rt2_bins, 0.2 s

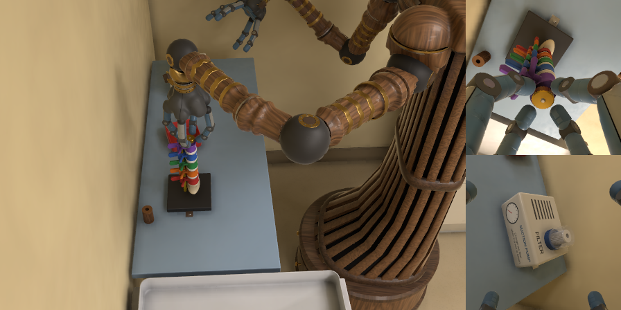R 646 -328 200, 63 59 -50, 73 -66 16, 195, tips 0 -110 179, 109 0 179, 0 109 179, -109 0 179. L 676 325 257, -1 0 -100, -9 -100 0, 34, tips 0 27 179, 27 0 179, 0 -27 179, -26 0 179. Base. Camera 413 1451 1328, 9 -70 -71, -99 -12 0

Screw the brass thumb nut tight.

0 128 128 128 128 128 128 0 128 128 128 128 128 128 128 128 128 128 128 128 127 128 128 128 129 201 219 128 124 128 124 128 128 128 131 128 132 128 128 128 128 128
